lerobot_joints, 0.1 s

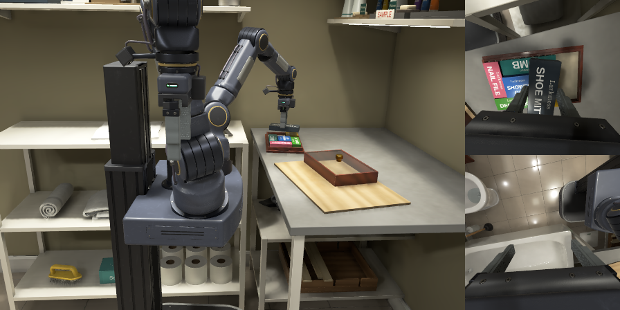R joints 60 -26 -13 94 -11 92 -75, 67 -483 329, 0 0 -100, 0 100 0, 110. L joints 30 29 -31 75 4 63 -69, 354 611 92, 0 -1 -100, 22 98 -1, 54. Torso joints 499. Base. Camera 177 -1148 531, -3 95 -32, 100 3 1
{"right_j1.pos": 60.4, "right_j2.pos": -26.4, "right_j3.pos": -12.6, "right_j4.pos": 94.1, "right_j5.pos": -11.4, "right_j6.pos": 92.4, "right_j7.pos": -75.1, "right_grip.pos": 100, "left_j1.pos": 29.9, "left_j2.pos": 29.2, "left_j3.pos": -31.2, "left_j4.pos": 75.0, "left_j5.pos": 3.9, "left_j6.pos": 63.0, "left_j7.pos": -69.4, "left_grip.pos": 49, "t1.pos": 499.4, "forward.pos": 0.0, "left.pos": 0.0, "turn_left.pos": 0.0}

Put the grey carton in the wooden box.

{"right_j1.pos": 60.4, "right_j2.pos": -26.4, "right_j3.pos": -12.6, "right_j4.pos": 94.1, "right_j5.pos": -11.5, "right_j6.pos": 92.3, "right_j7.pos": -75.1, "right_grip.pos": 100, "left_j1.pos": 35.9, "left_j2.pos": 34.7, "left_j3.pos": -31.3, "left_j4.pos": 64.5, "left_j5.pos": 8.0, "left_j6.pos": 67.1, "left_j7.pos": -66.8, "left_grip.pos": 48, "t1.pos": 499.4, "forward.pos": 0.0, "left.pos": 0.0, "turn_left.pos": 0.0}
